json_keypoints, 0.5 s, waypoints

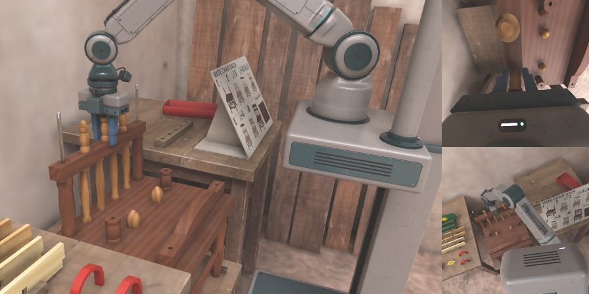R 608 247 906, 0 0 -100, -100 2 0, 32. Base. Camera 109 996 1255, 24 -90 -38, -96 -29 8
{"arm": {"points": [607.6, 247.1, 1025.7, 633.7, 246.3, 905.7, 581.9, 247.2, 905.6]}, "base": [0.0, 0.0, 0.000]}

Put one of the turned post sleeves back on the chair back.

{"arm": {"points": [607.5, 246.4, 1025.5, 643.6, 245.6, 905.6, 571.8, 246.9, 905.5]}}
